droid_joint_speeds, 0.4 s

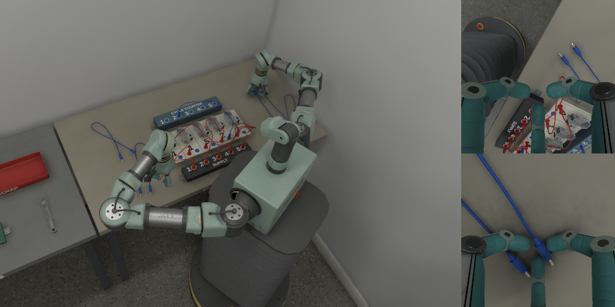R joints 74 76 -88 71 -115 89 144, 426 -614 5, 1 0 -100, 100 9 1, 24, tips 0 -20 133, 18 10 133, -17 10 132. L joints 92 42 -76 127 -124 126 77, 383 167 186, 0 0 -100, 81 58 0, 24, tips 0 20 133, 17 -10 132, -17 -10 133. Torso joints 373. Base. Camera -176 767 1540, 26 -52 -81, -81 -58 11

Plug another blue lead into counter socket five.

[-0.02, 0.00, 0.00, -0.01, 0.02, -0.03, 0.00, 0.92, 0.000, 0.017, -0.001, -0.012, -0.006, -0.001, 0.011, -0.007, -0.001, 0.00, -0.01, 0.00, 0.00, 0.00, 0.00, 0.00, 0.83, 0.000, 0.000, 0.000, 0.000, 0.000, 0.000, 0.000, 0.000, 0.000, 0.000, 0.000, 0.000, 0.000]
